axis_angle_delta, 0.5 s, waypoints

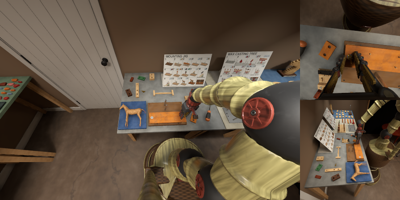R 346 -75 70, 0 -2 -100, -19 98 -2, 30. Base. Head 0 58. Camera 42 191 802, 52 0 -85, 0 -100 0

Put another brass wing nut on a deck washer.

position: 1.4 1.6 6.4; rotation: 0.07 -0.02 1.00 3.3
base: 0.0 0.0 0.0
